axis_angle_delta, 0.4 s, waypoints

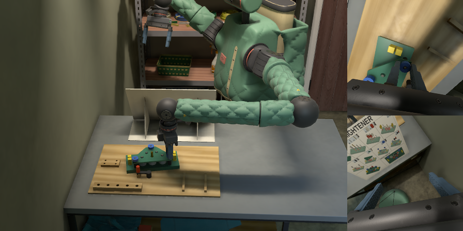R 549 -21 329, 33 27 -90, 64 -77 0, 110. L 733 494 77, 0 0 -100, 22 97 0, 25. Base. Camera 1323 1781 1140, -36 -77 -53, -90 44 -2

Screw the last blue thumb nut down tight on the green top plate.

right position: 0.0 0.0 0.0; rotation: 0.79 0.61 0.03 0.5
left position: -0.1 -0.1 -0.2; rotation: -0.91 0.30 0.28 0.1; gripper: 4.0
base: 0.0 0.0 0.0
